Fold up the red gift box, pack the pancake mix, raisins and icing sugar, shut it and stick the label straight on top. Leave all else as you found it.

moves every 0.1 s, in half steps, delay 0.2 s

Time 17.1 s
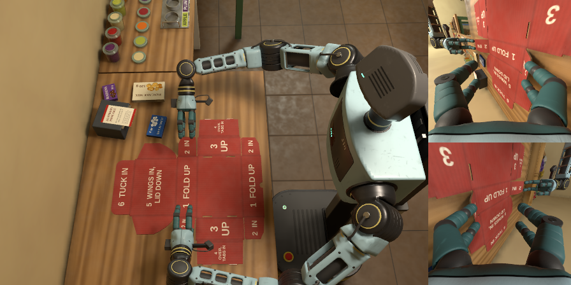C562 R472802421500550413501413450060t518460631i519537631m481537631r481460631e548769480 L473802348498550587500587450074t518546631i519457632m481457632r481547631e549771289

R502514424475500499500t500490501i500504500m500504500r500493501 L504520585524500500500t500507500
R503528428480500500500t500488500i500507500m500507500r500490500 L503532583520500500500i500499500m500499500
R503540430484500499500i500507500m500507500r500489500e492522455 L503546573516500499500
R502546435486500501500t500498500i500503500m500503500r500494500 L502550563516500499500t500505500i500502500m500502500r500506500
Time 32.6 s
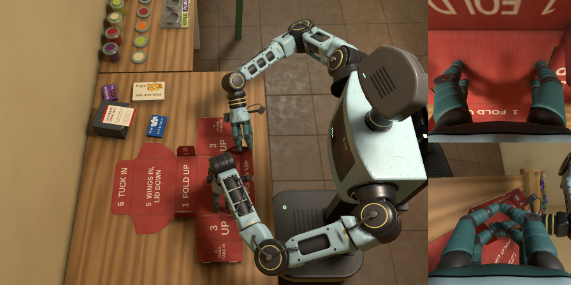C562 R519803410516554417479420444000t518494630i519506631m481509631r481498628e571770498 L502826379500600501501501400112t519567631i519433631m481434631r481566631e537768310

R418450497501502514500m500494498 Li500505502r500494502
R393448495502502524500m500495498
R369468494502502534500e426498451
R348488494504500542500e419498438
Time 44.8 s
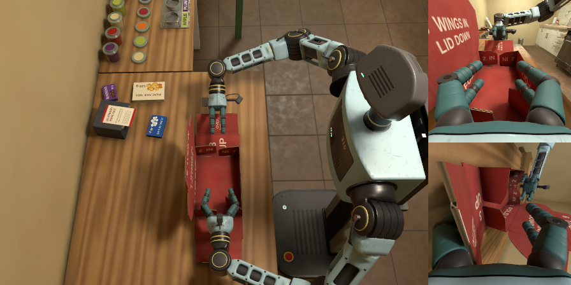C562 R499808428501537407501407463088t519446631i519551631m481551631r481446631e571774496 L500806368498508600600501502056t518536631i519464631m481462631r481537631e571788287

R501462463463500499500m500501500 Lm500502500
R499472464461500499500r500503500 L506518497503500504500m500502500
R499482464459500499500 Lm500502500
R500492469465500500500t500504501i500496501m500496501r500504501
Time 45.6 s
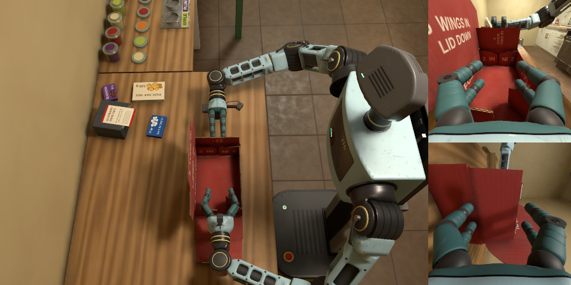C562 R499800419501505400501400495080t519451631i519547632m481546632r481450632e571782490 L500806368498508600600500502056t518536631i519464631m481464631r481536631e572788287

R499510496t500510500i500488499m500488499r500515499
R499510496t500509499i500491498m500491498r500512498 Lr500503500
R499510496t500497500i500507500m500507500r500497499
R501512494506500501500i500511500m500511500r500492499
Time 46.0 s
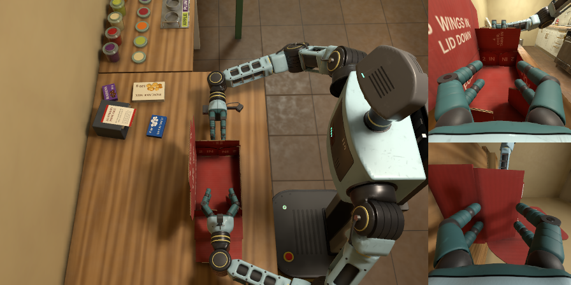C562 R499801419501504400501400496051t519465631i519531631m481531631r481465631e571783488 L500806368498508600600500502056t518536631i519464631m481464631r481536632e571788287

R500514492518500501500t500493500r500490500
R500514488531500500500t500495500i500506500m500506500 Lm500501500
R499512482541500501500t499496499r500498500e493466528 Lr500503499
R500510480547500499500t499496499m500502500
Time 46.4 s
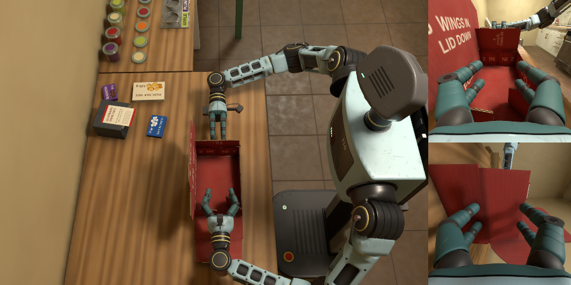C562 R499803418501511401501401489067t519458631i519541631m481541631r481457631e571782489 L500806368498508600600500502056t518536631i519464631m481464631r481536632e571788287

R500508478549502499500
R500508480551502501500t500500501i500501500m500501500
R500506480551500501500t500501501
R500508480551500501500t501504500i500496500m500496500r500504500
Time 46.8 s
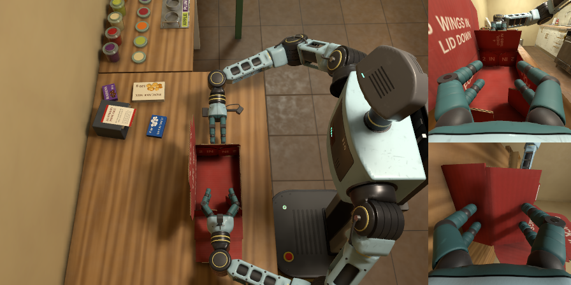C562 R499806415501537407501407463073t518455631i519543631m481544631r481457631e569776494 L500806368498508600600500502056t518536631i519464631m481464631r481536631e571788287

R501510482553500500500t500507500i500490500m500490500r500510500
R501512482553500500500t500508500i500486500m500487500r500513500 Lm500500499
R499514484553500500500t500510500i500484499m500484499r500514499 Lm500500499
R499514484551500501500t500504499i500492499m500492499r500506499 Lm500499500r500504501
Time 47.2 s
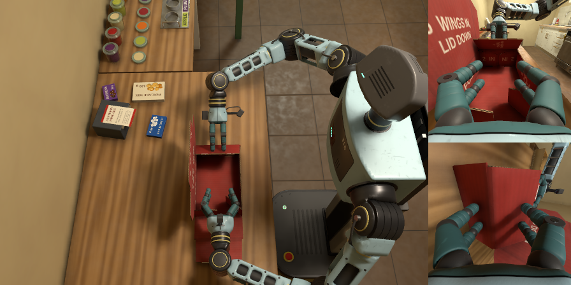C562 R499808413501561421501421439061t518461631i519539631m481539631r481463631e564771495 L500806368498508600600500502056t518536631i519464631m481464631r481535631e571788287

R499516486549500501500t500506499i500491499m500491499r500509499 Lm500500501
R500516488547500501500t500506499i500491499m500492499r500510499 Lr500504501
R500518488547500499500t500504500i500494500m500494500r500507500 Lr500504500
R500514490538500499500t500501500i500496500m500497500r500503500
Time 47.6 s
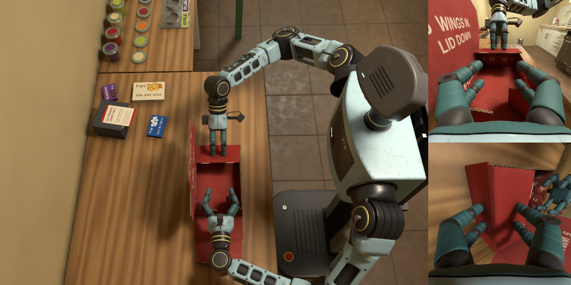C562 R499810412500580440501440420047t518468630i519531631m481531631r481469630e558768492 L500806368498508600600500502056t518536631i519464631m481463631r481536631e571788287

R500510492526500499500t500499501i500499500m500499500r500501501
R501508494t500498501i500501500m500502500r500499501 Lm500501500
Ri500502500
Rt500499500m500503500r500499500
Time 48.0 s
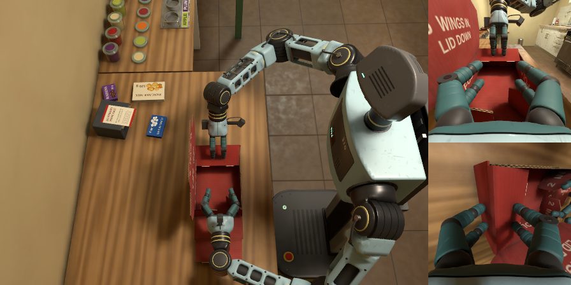C562 R499812411500589455501455411044t518469631i519529631m481529631r481470631e554767489 L500806368498508600600500502056t518536631i519464631m481464631r481536631e571788287

Rt500498500i500505501m500505501r500495500
Rt500501500i500502501m500502501r500498500
R502508498510500500500i500502501
R500512498520500500500t500504500m500501500r500504500
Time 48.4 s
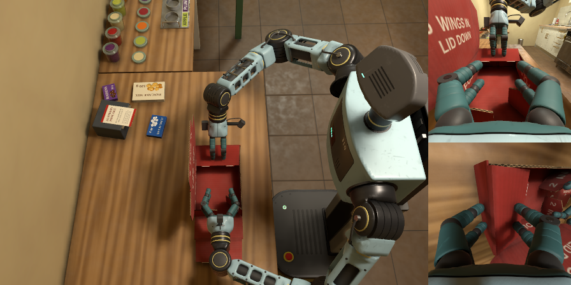C562 R499812411500590456501456410049t518467631i519532631m481532631r481468631e553767489 L500806368498508600600500502056t518536631i519464631m481464631r481536631e571788287

R500516498526500499500t500505499i500490499m500491499r500509499
R500516500526500499500
R500516502524500500500t500505499i500489498m500489498r500508498
R501516504520500500500m500493499r500506499
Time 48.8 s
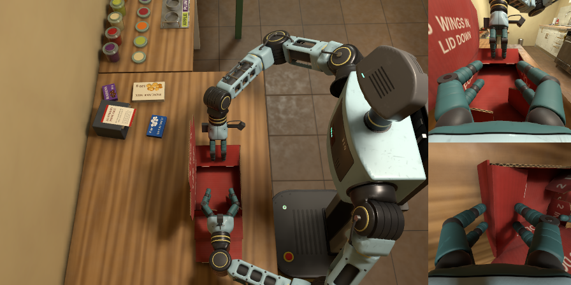C562 R499814411500594466501466406041t518472630i519529631m481529631r481473630e550767486 L500806368498508600600500502056t518536631i519464631m481464631r481536631e571788287

R501516504514500499500i500494499
R499514506r500503500
R500514508m500496499 Lm500502499r500503499
R500512508498500500500t500504500i500493499m500493499r500505500
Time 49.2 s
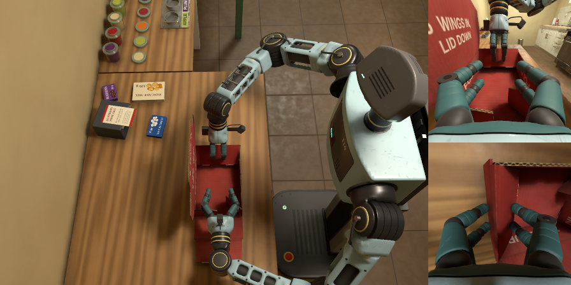C562 R499816412500597475501475403033t518475630i519525630m481524630r481477630e549767484 L500806368498508600600500502056t518536631i519464631m481464631r481536631e571788287

R500512510494500499500i500493499e511496514
R500512510486500501500t500505499i500492498m500493499r500506499
R501512514478500500500t500506499i500491498m500492498r500507498 Lr500505500
R501510514469500500500t500506499i500490498m500491498r500508498 Lm500499501
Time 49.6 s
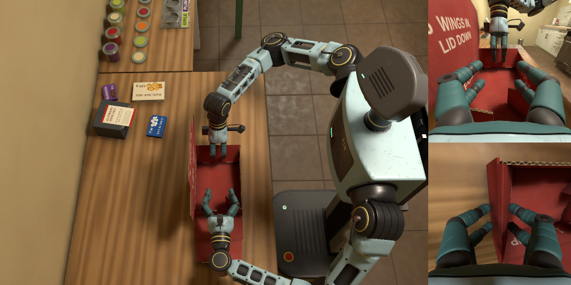C562 R499818413500596472501472404025t518479630i519520630m481520630r481482629e550766486 L500806368498508600600500502056t518536631i519464631m481465630r481535630e572788287

R501508514473500499500t500505499i500489497m500490497r500508498
Rt500504499i500488496m500488497r500507498 Lr500506501
Ri500486495m500486496r500507498
R499502506500500500500t500503499i500484494m500484494r500507497
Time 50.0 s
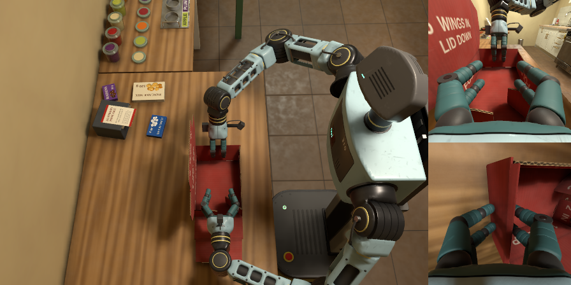C562 R499819414500592460501460409019t518485629i519520630m481520630r481486628e554767489 L500806368498508600600500502056t518536631i519464631m481464631r481535630e572788287

R501504504508498500500t500503499i500482493m500483493r500508497
R500504502516498501500t500504499i500481493m500482493r500509497
R500504502522500500500t500504498i500481492m500481492r500510496
R500504502526500499500t500505498i500480492m500481492r500511496
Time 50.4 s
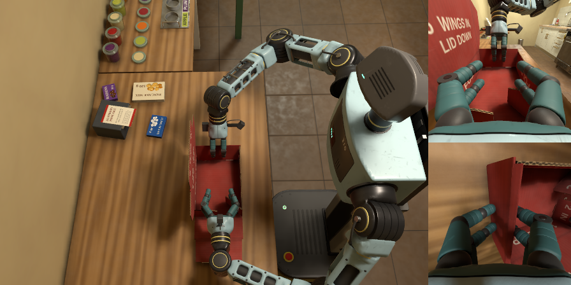C562 R499819414500592461501461408016t518487628i519519630m481518630r481487628e554767489 L500806368498508600600500502056t518536631i519464631m481464631r481536631e572788287

R498504502520500500500i500480492m500481492r500513495
Rt500506498i500480492m500481492
Rt500507497i500481491r500515493
Rt500507497i500481491m500481491r500516493
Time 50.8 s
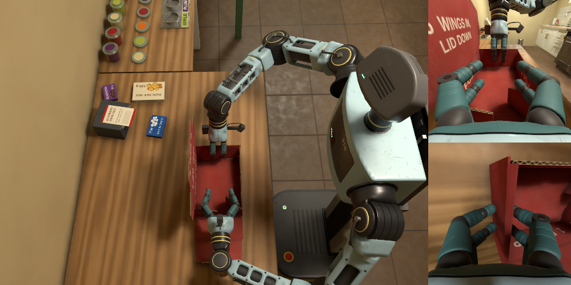C562 R499819414500596471501471404012t518487628i519515629m481515629r481488628e551767487 L500806368498508600600500502056t518536631i519464631m481464631r481536631e571788287

R499504504502500500500t500508497i500480490m500480491r500517492
Rt500508497i500479490m500479490
Ri500478489m500478489r500518491
Rt500509496i500477488m500477488r500519490
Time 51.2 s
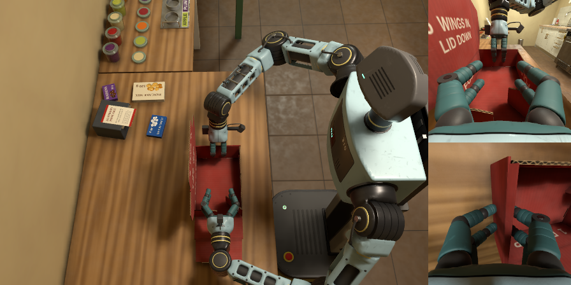C562 R499819414499596473501473404009t518489627i519514629m481514629r481489627e550767486 L500806368498508600600500502056t518536631i519464631m481464631r481536631e571788287

Ri500476487m500477487r500520489
Rt500510495i500475486m500476486 Lm500500499r500505499
Ri500475486m500475486r500521488
Rt500511495i500474485m500475486r500522488
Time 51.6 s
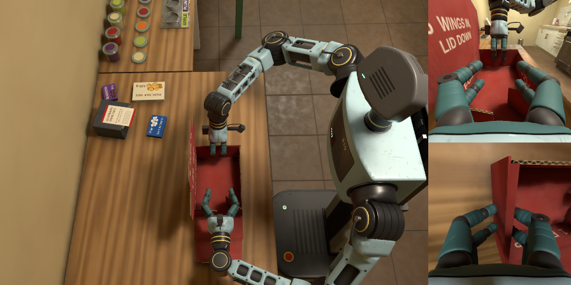C562 R499819414499596473501473404008t518489627i519513629m481513628r481490627e550767486 L500806368498508600600500502056t518536631i519464631m481464631r481536631e571788287

hold
Rt500510495 L504514499t500503500i500497500m500497501r500508500
L505488513m500496501r500509500
L502460532501500504500t500504500i500495500m500494501r500511500
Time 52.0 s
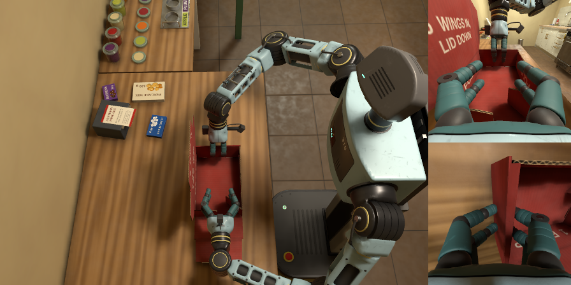C562 R499819415499596473501473404007t518490627i519513629m481513628r481490627e550767486 L500806368498508600600500502057t518537631i519464631m481464631r481536631e571788287

L501454571499500504500t500504500i500495500m500494500r500512499
R502500502i500476486 L497462606494500503500t500505500i500495500m500495500
L498482633492500500500t500505500i500495500m500496500r500501500
L497494645490500500500t500505500i500494500m500496500r500500501
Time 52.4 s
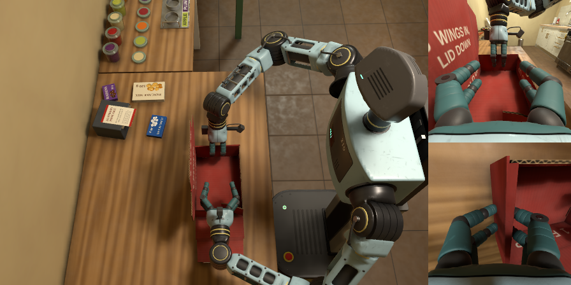C562 R499820415499596474501474404006t518490627i519512628m481512628r481490627e550767486 L500801376498509600600501502067t518542631i519459631m481457631r481548630e569788289

L495500649490500500500t500505500i500495500m500496500r500500501e441504574
L495502645492500500500
L497506625
L499508594
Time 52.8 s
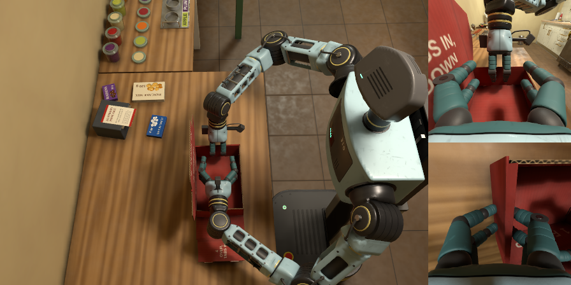C562 R499820415500596474501474404006t518490627i519512628m481512628r481491627e551766486 L498801400499514599600500501078t518548631i519453631m481453631r481548631e561790300

L502508557
L503506528498498500500
hold
hold
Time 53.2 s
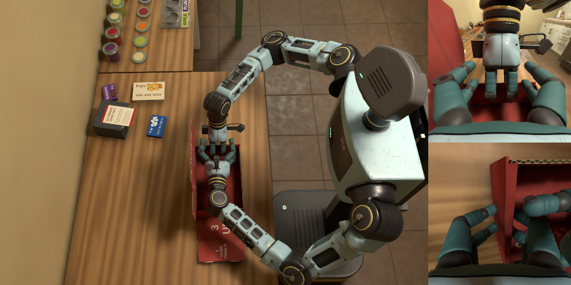C562 R499820415500596473501473404006t518490627i519512628m481512628r481491627e551766486 L498802412499515599600500502079t518548631i519453631m481453631r481548631e557790308

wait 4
L504498497
L507498497
hold
hold
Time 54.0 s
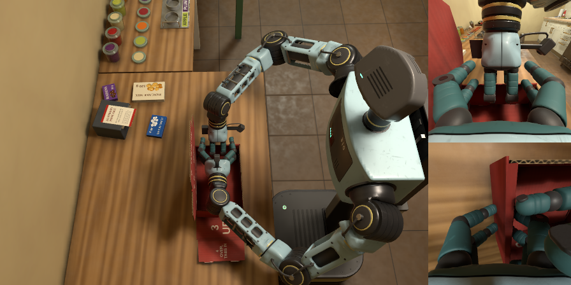C562 R499820415500596473501473404006t518490627i519512628m481512628r481491627e551766486 L498802412498516599600500502079t518548631i519453631m481453631r481548631e557790307

hold
hold
Rt500508497i500479489m500478488r500518491 L502508502
Rt500505499i500484492m500482491r500514494 L503518504
R502500498502500500500t500503500i500487494m500485493r500511495 L503522504
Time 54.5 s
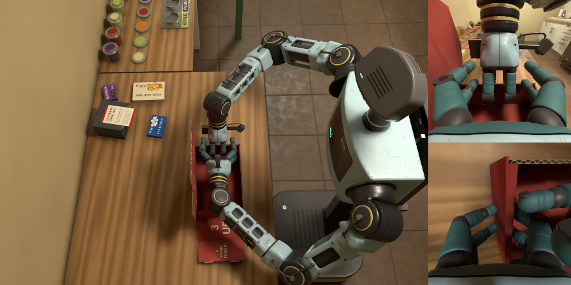C562 R499820415500596473501473404006t518489627i519512628m481512628r481491627e551766486 L499802412498516599600500502079t518548631i519453631m481453631r481548631e557790307

R502502498506500499500t500502500i500489495m500487494r500509496 L503520504
R502502498510500500500t500502499i500491496m500489495r500508496 L502524502
R501502496512500500500t500502499i500493497m500491496r500508497 L502528500
R501502496t500501499i500496498m500494497r500507497 L502528500
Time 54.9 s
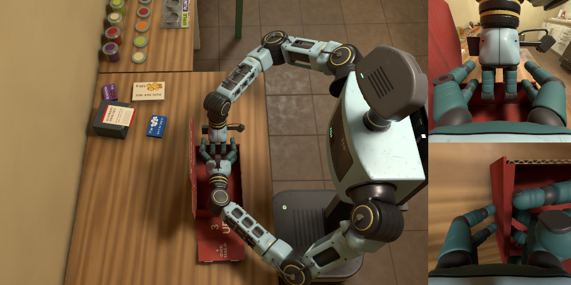C562 R499819415500597475501475403007t518488628i519511628m481512628r481489627e550766485 L499803412498515599600500502079t518548631i519453631m481452631r481548631e558791309

Rt500501500i500497499m500495498r500506498 Lm500499500
Rt500500501
Ri500497499m500495498
Ri500498499m500496498r500505498
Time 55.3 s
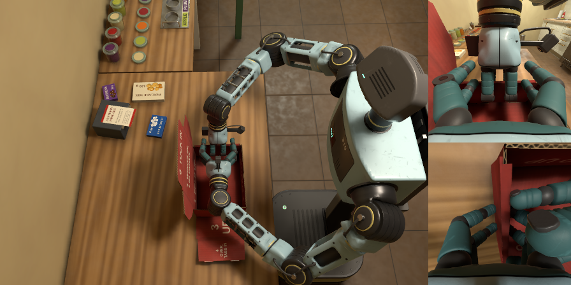C562 R499820415500598480501480402007t518488628i519510628m481511628r481489627e549766484 L499804412498514599600500502079t518548631i519453631m481452631r481548631e558791309

hold
Rt500501499
hold
R502500498504498499500t500503499i500496498m500494497r500507498 L503524504
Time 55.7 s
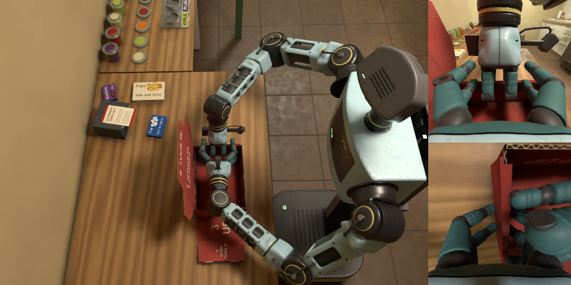C562 R499820415500598480501480402008t518487629i519511628m481511628r481489627e549766484 L499804412498514599600500502079t518548631i519453631m481452631r481548631e558791309

R501502496514500499500 L503526504
R501502494522500500500i500495498m500493497r500508497 L503528504
R501504494529500501500 L503530504
R501504494524498500500i500496498m500494497
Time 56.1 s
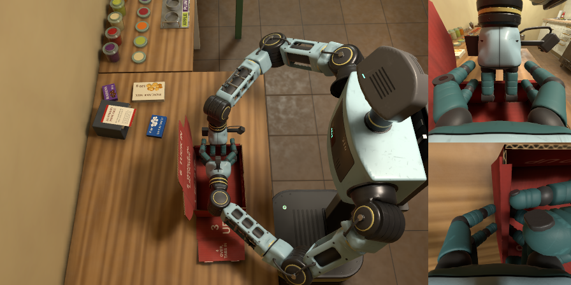C562 R499820415500598482501482402007t518487628i519510628m481511628r481489627e548766483 L499804412498514599600500502079t518548631i519453631m481452631r481548631e558791309

R501504496516498499500
hold
Ri500497499 Lr500500501
Rt500503498m500495498
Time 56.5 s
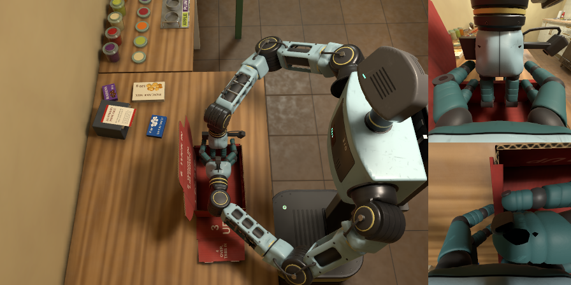C562 R499820415499600497501497400006t518487628i519510628m481510628r481489627e544765478 L499804412498514599600500502079t518548631i519453631m481452631r481548631e558791309

R500502498500500500500
hold
hold
hold
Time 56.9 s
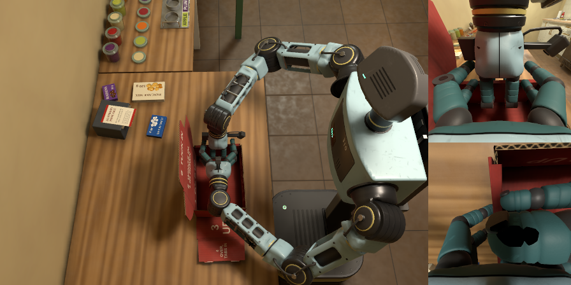C562 R499820415499600497501497400006t518487628i519510628m481510628r481489627e544765478 L499804412498514599600500502079t518548631i519453631m481452631r481548631e558791309

R502500498 L501514504
R502498498t500503499i500498499m500496498r500506497 L503498504
R502498498502498500500t500501500i500499500m500499500r500502500 L502488498
R502496498t500499500i500501500m500501500r500499500 L503478483
R502494498504500499500t500497500i500502500m500502500r500498500 L505470438
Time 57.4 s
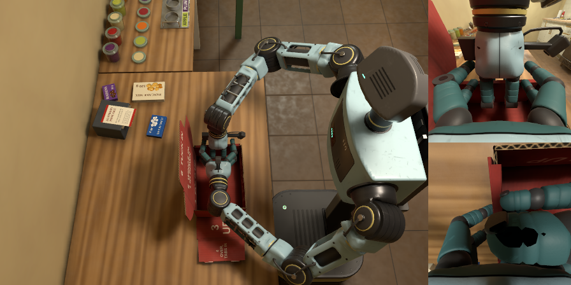C562 R499820415499600497501497400006t518487628i519510628m481511628r481489627e544765478 L499804412498515599600500502079t518548631i519453631m481452631r481548631e558791309

R504494497t500499500i500500499m500500499r500499500 L508468391e525480418
R504494497504500499500t500498500i500502500m500501500r500498500 L511476353
R504488497t500494501i500508501m500507501r500494501 L512486337i500501500m500501500r500501500
R502454502t500486502i500518502m500517502r500483502 L512494333t500496500i500506500m500507500r500495500
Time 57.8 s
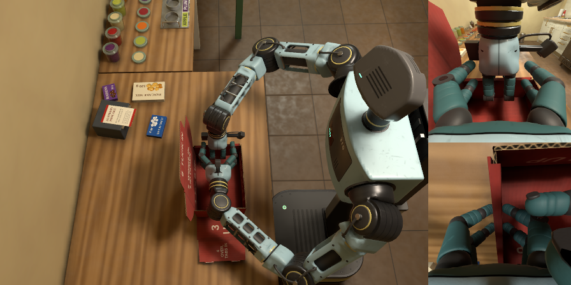C562 R499819415500600499501499400010t518485628i519511628m481513628r481487627e543765478 L499801405498516599600500502079t518548631i519453631m481451631r481548632e560790302

R502416502t500492502i500512502m500511502r500490502 L512498335500502502500t500501500i500500499m500501500r500501500
R505396481t500483502i500519502m500519502r500481503 L513494349496508511500t500501500i500498500r500500499
R510400453t500493501i500508501m500508501r500492502 L513488365492514524500t500501500i500497500
R513432416t500484501i500517501m500517501r500483501 L511480386485524541500
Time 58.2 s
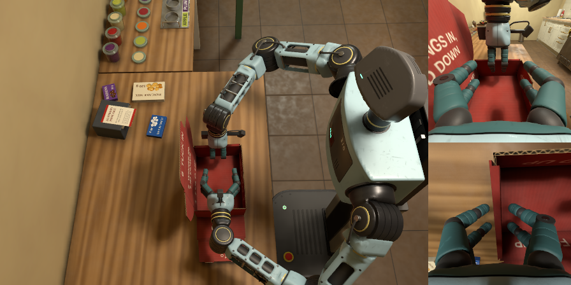C562 R499811414500600500501500400035t518474630i519525630m481525630r481475629e541762478 L501799376497516599600500503076t518547631i519455631m481454631r481547632e570785284

R515468393t500496500i500506500m500506500r500495500 L511476404482532556500e495458462
R513520398t500486500i500515500m500515500r500485500 L511472419478536565500e488458468
R511564417t500495500i500506500m500506500r500494500 L512474424476538570500
R509602448t500485500i500516500m500516500r500484500e501534459 L509474427475538572500
